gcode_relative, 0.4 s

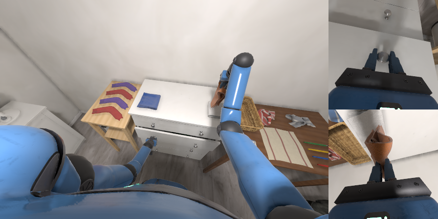R 727 -245 625, 38 -4 -92, 10 99 0, 13. L 514 204 69, 64 1 -77, -1 100 0, 34. Base. Head 11 52. Camera 105 17 1084, 61 12 -78, 20 -98 0

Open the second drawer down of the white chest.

T1 G91 G1 X0.0 Y0.0 Z0.0 A0.0 B0.0 C0.0 S7.0
T2 G91 G1 X-10.2 Y-0.2 Z0.0 A0.0 B0.0 C0.0 S24.3
